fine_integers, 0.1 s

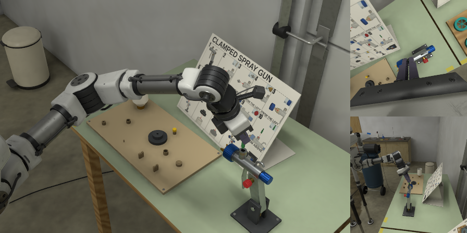R 743 -389 253, 38 -25 -89, -55 -83 1, 5. Base. Camera -36 -702 1030, 63 42 -65, 55 -83 -1
74300,-38926,25339,28040,-8394,6694,504,0,0,0

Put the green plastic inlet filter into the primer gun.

74439,-38953,24738,28032,-8390,6700,441,-5,-13,0
